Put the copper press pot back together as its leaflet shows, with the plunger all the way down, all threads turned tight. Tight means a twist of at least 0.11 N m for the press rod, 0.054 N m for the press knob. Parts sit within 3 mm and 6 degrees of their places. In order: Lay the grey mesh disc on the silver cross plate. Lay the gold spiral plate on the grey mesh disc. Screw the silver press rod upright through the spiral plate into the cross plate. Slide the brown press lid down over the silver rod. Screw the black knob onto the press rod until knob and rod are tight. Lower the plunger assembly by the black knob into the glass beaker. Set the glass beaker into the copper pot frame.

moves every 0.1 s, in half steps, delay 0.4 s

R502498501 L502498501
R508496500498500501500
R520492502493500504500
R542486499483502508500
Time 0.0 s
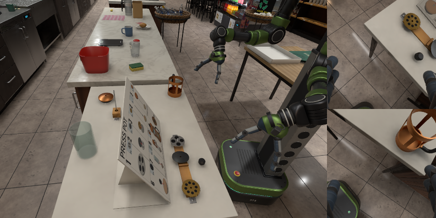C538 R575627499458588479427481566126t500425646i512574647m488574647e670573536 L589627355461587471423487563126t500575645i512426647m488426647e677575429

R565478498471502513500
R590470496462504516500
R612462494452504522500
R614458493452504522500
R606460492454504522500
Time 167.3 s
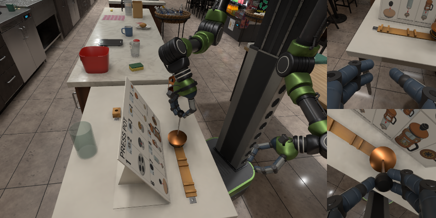C538 R527614391499600499427501568017t500484644i512517646m488519646e561561476 L594639352421557479474500597024t500521646i512480647m488480646e641575427

R500522506501514498500
hold
R500524506502508499500
hold
R500524506500506500500
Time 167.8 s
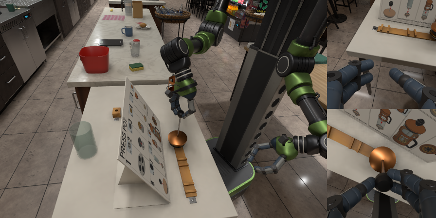C538 R527614391499600499435501576017t500484644i512517646m488519646e562562477 L594639352421557479474500597024t500521646i512480647m488480646e641575427

R500524508500506500500
R500522508501508498500
R500524508502508499500
R500524508502508499500
hold
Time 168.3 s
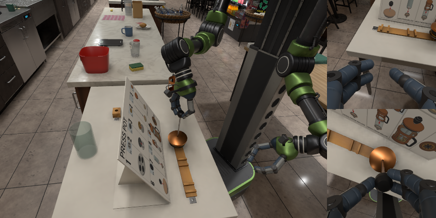C538 R527614390499600498440501580017t500484644i512517646m488519646e563563478 L594639352421557479474500597024t500521646i512480647m488480646e641575427

R500524508501506498500
R500524508501506498500
R500524508502508501500
R500524508502508501500
hold
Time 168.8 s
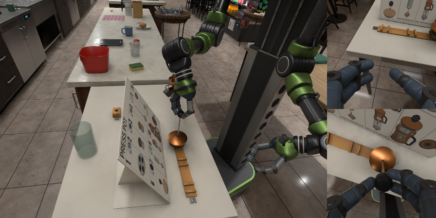C538 R527614390499600499443501582017t500484644i512517646m488519646e563563478 L594639352421557479474500597024t500521646i512480647m488480646e641575427

R500524508501506498500
R500524508502506499500
R500524508502506499500
hold
hold
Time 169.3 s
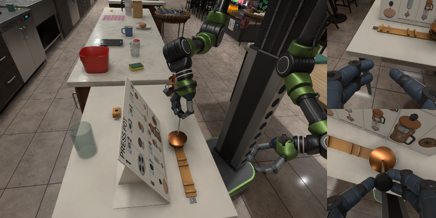C538 R527614390499600498447501585017t500484644i512517646m488519646e564564479 L594639352421557479474500597024t500521646i512480647m488480646e641575427

hold
R501526511
R501526511501502498500
hold
hold
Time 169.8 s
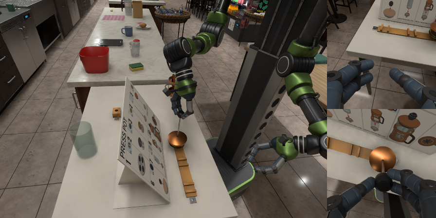C538 R527614390499600499449501586017t500484644i512517646m488519646e564564479 L594639352421557479474500597024t500521646i512480647m488480646e641575427

R500518508
R500508508t500520492i500484495m500484495
R500490508t500518492i500485495m500486495
R502470509t500517493i500486495m500486496
R506446510500504500500m500487496
R515428513500508500500t500516494i500486495
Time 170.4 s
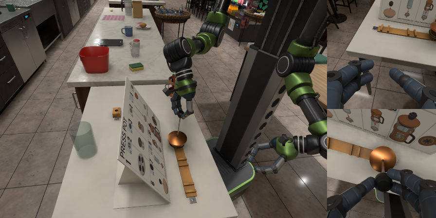C538 R527614390499600498450501586017t500483644i512517646m488518646e564564479 L594639352421557479474500597024t500521646i512480647m488480646e641575427

R537426523500518500500t500515494
R559430533500530500500
R583438546500542500500m500487496
R598444557500552500500
R600450557500552500500
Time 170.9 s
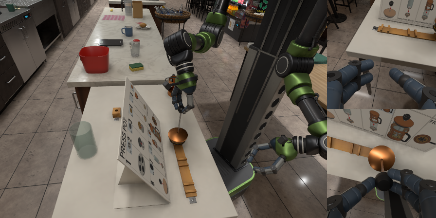C538 R527607392500600499452501588018t500483644i512518646m488519646e565564480 L593639352421557479474500597024t500521646i512480647m488480646e641575427

R593456553500548500500
R572468541501536498500
R548480528501526498500
R525490515
R510494507502506501500
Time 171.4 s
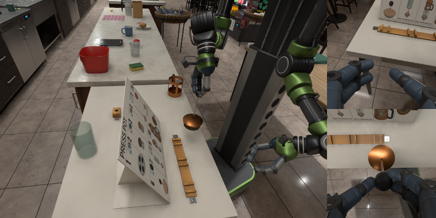C538 R547592402499600499485501599018t500483645i512518646m488519647e578572494 L594639352421557479474500597024t500521646i512480647m488480646e641575427

hold
Rt500514495i500487496m500488496
R501498504
hold
Ri500487495
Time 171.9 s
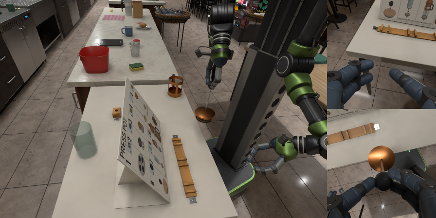C538 R555589407499600499500501600018t500483645i512518646m488519647e581573497 L594639352421557479474500597024t500521646i512480647m488480646e641575427

hold
B506500500
B516501500
B528502500
B538503500
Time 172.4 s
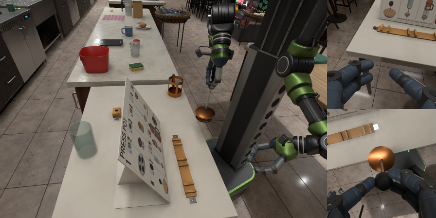C538 R555589407499600500500500600018t500483645i512518647m488519647e581573497 L594639352421557479474500597024t500521646i512480647m488480646e641575427

B546503501
B550504501
B552504500
B550503500
B544503500
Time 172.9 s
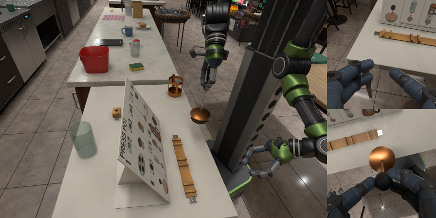C538 R544588400499600500500500600018t500483645i512518647m488519647e567573488 L583639345421557479474500597024t500521646i512480647m488480646e627575418

B536503500
B526502500
B515500501
hold
hold
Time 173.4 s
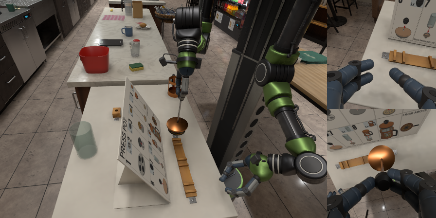C538 R522589385499600500500500600018t500483645i512517647m488519647e549573476 L561639331421557479474500597024t500521646i512480647m488480646e609575406

hold
hold
hold
hold
hold
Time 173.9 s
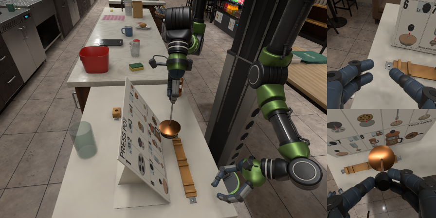C538 R517589382499600500500500600018t500483645i512517647m488519647e542573473 L556639327421557479474500597024t500521646i512480647m488480646e602575403

hold
hold
R503496505
hold
hold
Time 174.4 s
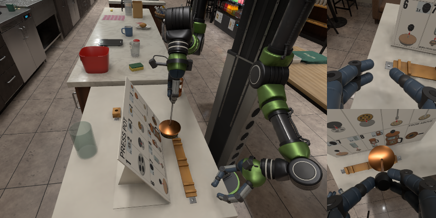C538 R516589382499600500500500600018t500483645i512517647m488519647e542573472 L555639327421557479474500597024t500521646i512480647m488480646e602575402

hold
hold
hold
hold
hold
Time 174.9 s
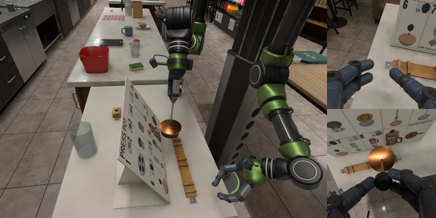C538 R517589382499600500500500600018t500483645i512517647m488519647e542573472 L556639327421557479474500597024t500521646i512480647m488480646e602575402

hold
hold
R496488499
R489474495498502499500
R476450489496504499500
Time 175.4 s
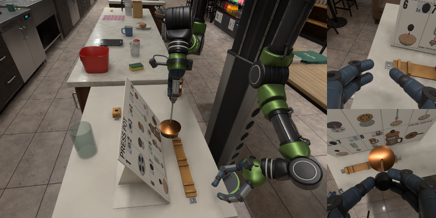C538 R517589382499600500500500600018t500483645i512517647m488519647e542573472 L556639327421557479474500597024t500521646i512480647m488480646e602575402

R463428483492504498500
R451406482492504498500
R444390484490504497500
R441380490492504498500
R439378495492504500500
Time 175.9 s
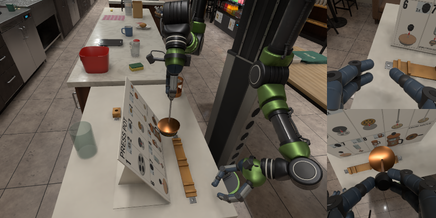C538 R513582380500600498502502600018t500483645i512517647m488519647e540571467 L556639327421557479474500597024t500521646i512480647m488480646e602575402

R439378504492504500500
R437380511491504502500
R433390516494504500500
R424404520
R409428522501502498500
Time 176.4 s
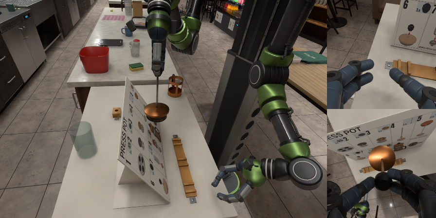C538 R499556377501600491505509600018t500483645i512517647m488519647e528564453 L555639327421557479474500597024t500521646i512480647m488480646e602575402

R396450523503500497500
R384472528504500493500
R379488530502498492500
R380510535504496495500
R386528535503494497500
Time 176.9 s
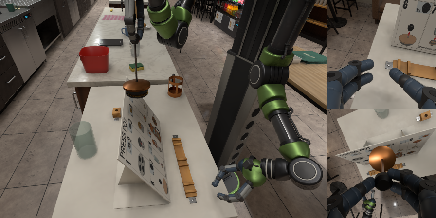C538 R481537380502599490507510599018t500483645i512517647m488519647e512553444 L556639327421557479474500597024t500521646i512480647m488480646e602575402

R397552533504490501500 L501498502
R406572532505488504500
R414590534507486506500
R419598535506486508500
R425602539504486507500
